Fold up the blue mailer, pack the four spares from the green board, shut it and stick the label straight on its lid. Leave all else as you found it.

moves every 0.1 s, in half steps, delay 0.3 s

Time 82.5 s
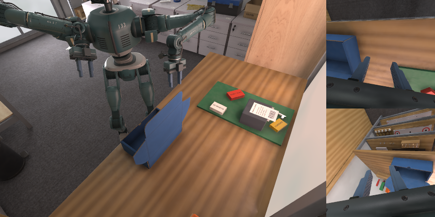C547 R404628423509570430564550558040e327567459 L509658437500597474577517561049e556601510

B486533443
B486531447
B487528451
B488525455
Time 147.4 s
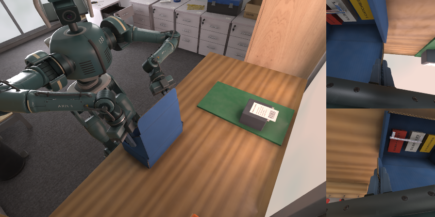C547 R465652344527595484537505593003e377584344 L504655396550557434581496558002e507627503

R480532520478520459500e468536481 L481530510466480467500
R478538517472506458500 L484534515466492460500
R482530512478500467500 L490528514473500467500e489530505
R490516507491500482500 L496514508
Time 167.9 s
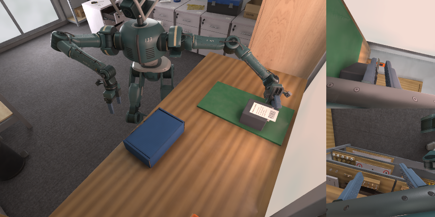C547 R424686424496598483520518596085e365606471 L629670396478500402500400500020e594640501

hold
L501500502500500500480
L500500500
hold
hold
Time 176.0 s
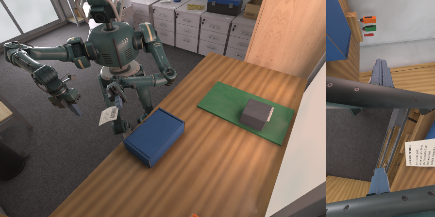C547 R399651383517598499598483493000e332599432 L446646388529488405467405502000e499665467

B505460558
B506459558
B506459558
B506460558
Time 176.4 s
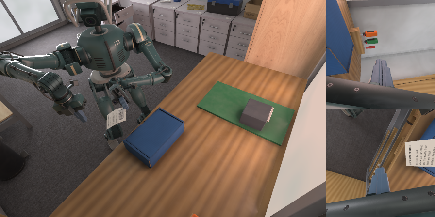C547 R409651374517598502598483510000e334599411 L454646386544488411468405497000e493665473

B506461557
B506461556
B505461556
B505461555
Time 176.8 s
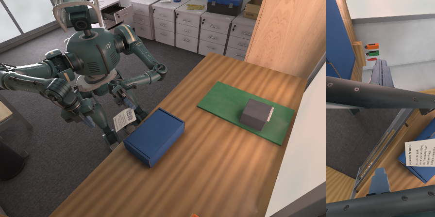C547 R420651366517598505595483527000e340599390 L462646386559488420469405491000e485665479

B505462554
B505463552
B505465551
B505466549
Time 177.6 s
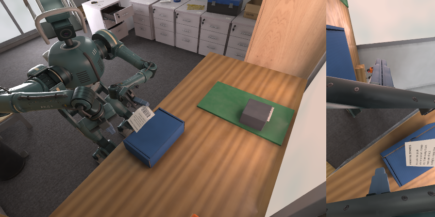C547 R443651358514598510581483556000e360599355 L477646391582488443473405482000e470665486

B503473538
B503475535
B503477533
B503479530
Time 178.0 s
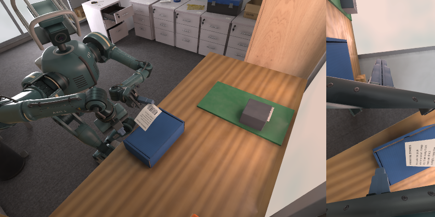C547 R453651357513598512573483566000e371599343 L482646393588488455476405478000e463665487

B502481527
B501484524
B501486521
B502488518
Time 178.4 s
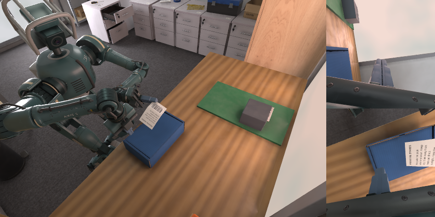C547 R461651357512598513566483573000e381599334 L486646396592488464478405476000e457665487

B502489515
B501492511
B500495508
B500497504
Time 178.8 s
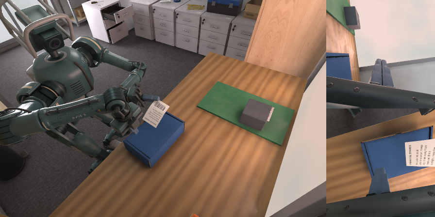C547 R466651357511598514561483577000e387599330 L489646398595488470480405474000e454665487

hold
hold
hold
R506508513500502500500 L486530476500504500500
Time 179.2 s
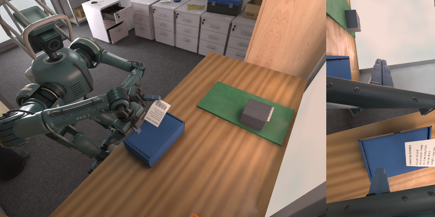C547 R468651358510598514559483579000e390599328 L490646399595488472480405474000e452665487

R511516524500504500500 L475560454500508500500
R514520529500504500500 L479568461500506500500
R514518529500504500500 L491560482500504500500
R514518529500504500500 L497558495
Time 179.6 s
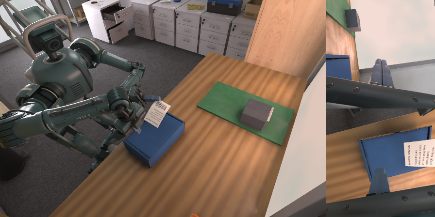C547 R468652358511598514560483578000e390599328 L489648397595488471480405474000e452667486

R513518527 L499554498
R507510517500502500500 L500534500e497508502
R502504506
hold
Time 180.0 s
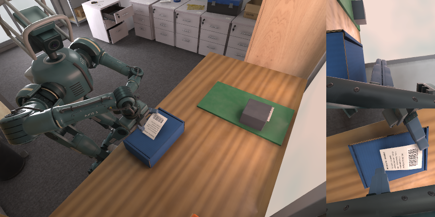C547 R471656365511599513562483577000e395600331 L486661392594488468479405475000e448673483

hold
R506524506
R511548509
R515558512
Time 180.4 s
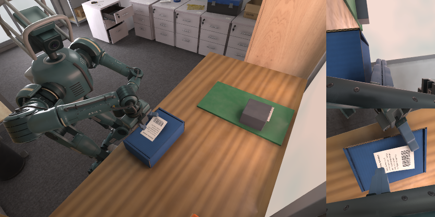C547 R472657367511599513563483576000e396600332 L485666392594488468479405475000e448674483

R515554512e523528499
R510542508 L498500497
R504530502 L497502495
R499522498 L495500496
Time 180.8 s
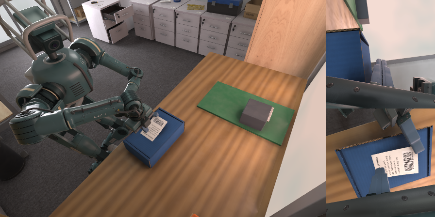C547 R474665368511599513563483576000e399603332 L486666392594488468479405475000e448674483

R499518498 L495500496
R499514498
hold
hold
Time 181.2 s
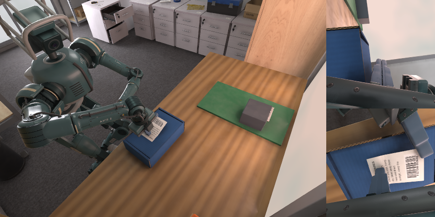C547 R476673370511598513563483576000e402606331 L485666391594488468479405475000e447674483

L499496498500500500513
L496494498
L482496505
L464500514
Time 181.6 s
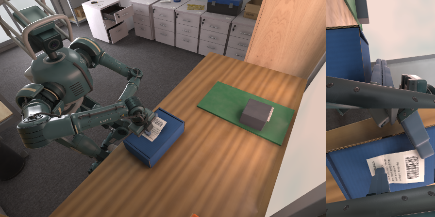C547 R476673370512598513562482576000e401607331 L485666391594488468479405475000e447674482

L454502518
R502510496498500501500 L459500518
R507494500493500507500 L489496527501506502500
R513478508484500513500 L517492539501514502500
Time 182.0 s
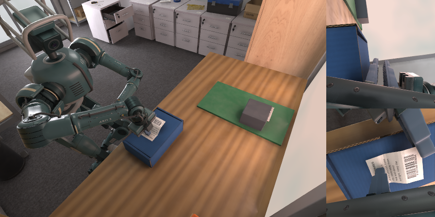C547 R475673370511598513562482576000e401607331 L481665392594488468479405475013e447675483

R522478526481500515500 L534486547501516502500
R529488536484500513500 L534484547500518500500e520472585
R523508528491500508500 L533486546500518500500e516468585
R514520517495500503500 L534488547500518500500
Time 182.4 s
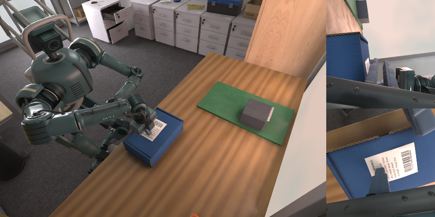C547 R477671370506599508563490577000e405605335 L477664398592489463479405476013e448675490

R504522507 L533486546499518498500
R503520501 L530488542499516498500
R502512499 L519492526499510498500
L508498509
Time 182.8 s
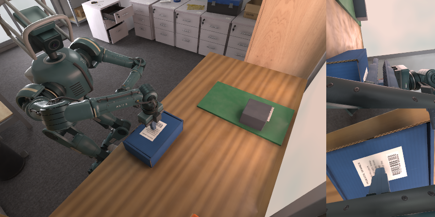C547 R481672376500600500563500577000e414605345 L485661408587489452476405479013e451670509

hold
R502508499502500499500
R505492504507500496500
R513478513512500492500e491492497
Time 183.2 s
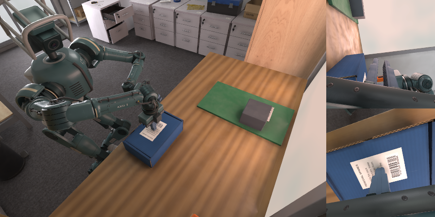C547 R481673377500600500563500577000e414605345 L489659414583488445474405481013e450666519

R522476526503500498500
R529488536493500504500
R525508531492500506500
R514520517495500503500
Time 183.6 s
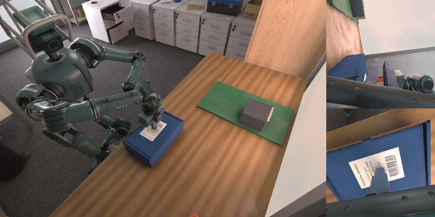C547 R482672377502600503563497577000e413605344 L489660414583488445474405481013e450667519

R503522505
R501520502
R500512500
R502510499
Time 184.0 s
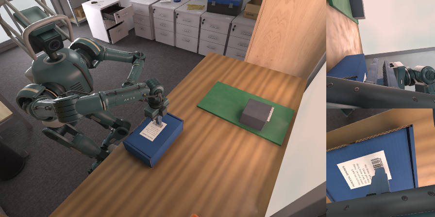C547 R487672384500600500563500577000e419606353 L489659414583488445474405481013e450667519

R502510499501500502500
hold
hold
hold
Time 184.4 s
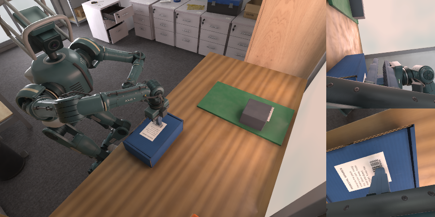C547 R487673384500600499564500577000e420606353 L489659414583488445474405481013e450667519

R502468499 L490496507500500500507
R504430499500500500510e492470513 L478490514500500500515
R504412502e489464517 L472486519
R501426502500500500520e494474516 L473486518500500500510
R502442499e496482512 L475488517
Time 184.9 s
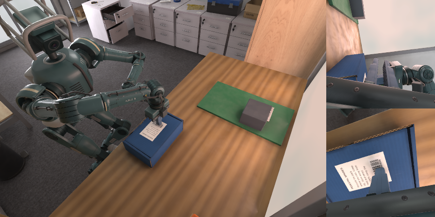C547 R487671384499600500564501577000e419606353 L488659414583488445474405481016e450667520

R502450499500500500518e496484512 L474486519500500500507
R500454500 L473486518
R500456500500498500519 L473486518500500500508
R500456500 L473488518e498492508
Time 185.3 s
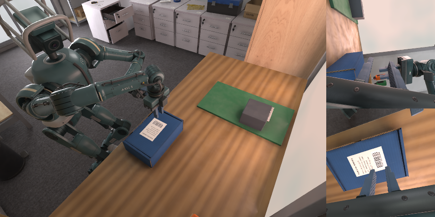C547 R488655384500600500564500577023e418600356 L482656418583488445474405481035e449666523

R500458500500500500500 L475490517
R500474500 L485492510
hold
R500502500
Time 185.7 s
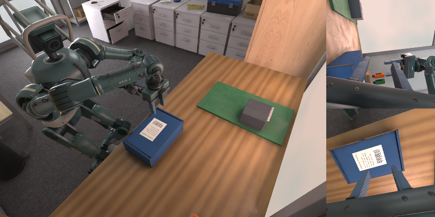C547 R488645384500600500563500578051e417597359 L476653422583488445474405481050e449665526

hold
hold
hold
hold
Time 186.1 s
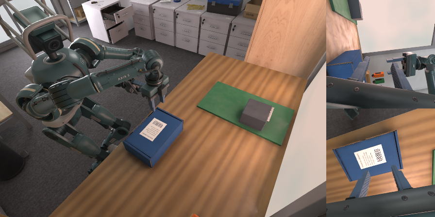C547 R488642384500600500563500577051e417596360 L475652424583488445474405481050e449664526

hold
hold
hold
hold
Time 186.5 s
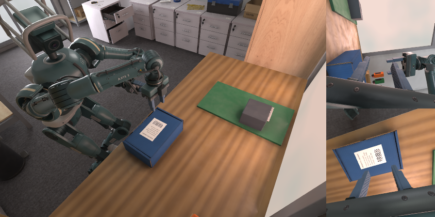C547 R488642384500600500563500577051e417596360 L475652424583488445474405481050e449664526

hold
hold
hold
hold
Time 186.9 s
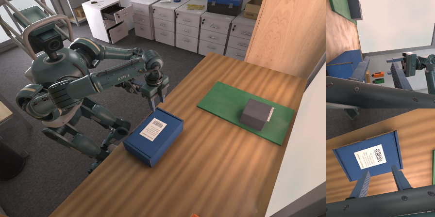C547 R488642384500600500563500577051e417596360 L475652424583488445474405481050e449664526

done
